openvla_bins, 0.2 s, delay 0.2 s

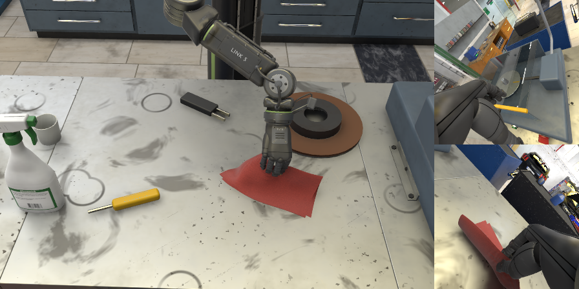R 142 59 1033, -5 69 72, 0 72 -69, 0, tips 12 30 105, 18 41 105, 3 42 106, -11 38 102, -23 40 92. L 513 -387 1005, 0 71 70, -68 -52 52, 81, tips 13 10 103, 18 -89 104, 3 -90 105, -11 -90 102, -24 -88 86. Camera 827, 0 -71 -70

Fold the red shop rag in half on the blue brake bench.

144 135 139 105 122 121 0 128 128 128 128 128 128 128 128 128 128 128 128 128 128 128 128 128 128 128 128 128 255 128 128 128 128 128 128 128 128 128 128 128 128 128 128 128
